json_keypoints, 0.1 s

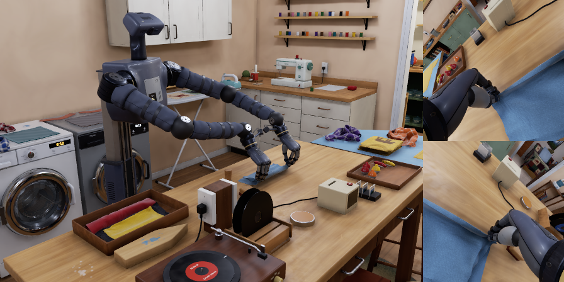R 619 63 44, -6 2 -100, 94 -33 -6, 0, tips 14 42 126, 21 54 127, 2 50 127, -13 47 121, -27 49 110. L 686 275 44, -6 2 -100, -94 33 6, 0, tips 14 -39 125, 21 -51 126, 5 -49 126, -13 -47 122, -28 -49 109. Base. Camera 1130 -1518 734, -41 86 -30, 90 43 -2
{"right": {"points": [626.0, 60.2, 164.1, 609.9, 66.1, 44.9, 628.7, 59.5, 43.7], "thumb": [14.1, 42.0, 125.7], "index": [20.7, 54.4, 126.8], "middle": [1.8, 50.2, 126.6], "ring": [-12.6, 47.2, 121.3], "little": [-27.1, 49.4, 109.6]}, "left": {"points": [693.0, 272.2, 163.4, 676.8, 278.1, 44.2, 695.7, 271.4, 43.0], "thumb": [14.4, -39.1, 125.2], "index": [20.7, -51.0, 125.8], "middle": [5.4, -49.5, 125.9], "ring": [-12.8, -46.9, 121.8], "little": [-27.9, -48.9, 109.5]}, "base": [0.0, 0.0, 0.000]}

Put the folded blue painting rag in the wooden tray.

{"right": {"points": [620.5, 62.7, 174.0, 606.3, 67.3, 54.5, 625.1, 60.7, 53.7], "thumb": [18.7, 76.7, 110.4], "index": [19.4, 34.3, 118.5], "middle": [4.7, 39.0, 120.9], "ring": [-12.5, 47.5, 121.6], "little": [-27.5, 50.3, 109.5]}, "left": {"points": [687.5, 274.7, 174.3, 673.2, 279.3, 54.8, 692.1, 272.6, 54.0], "thumb": [18.7, -71.4, 110.2], "index": [19.2, -32.4, 118.0], "middle": [4.9, -41.4, 121.7], "ring": [-12.8, -47.6, 121.8], "little": [-27.7, -49.2, 109.4]}}
